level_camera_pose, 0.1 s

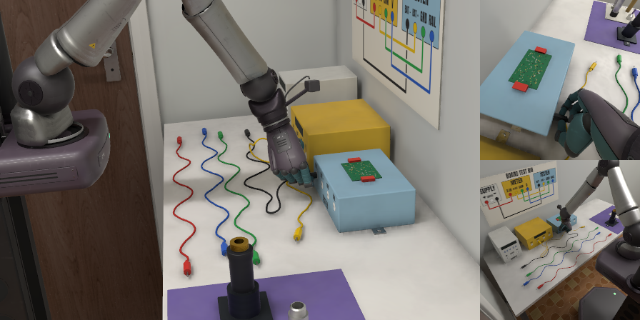R 111 576 1275, 38 84 39, 3 41 -91, 0, tips 14 37 105, 18 59 107, 6 45 63, -10 43 56, -22 42 51. Base. Camera 608, -3 38 93, 100 7 0
R528644569538584539503541409000t500500500i500500500m500500500r500500500l500500500 B500500500

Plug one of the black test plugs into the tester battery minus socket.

R527644568538584539503541409000t501503498i501496498m500499501r500499500l500500501
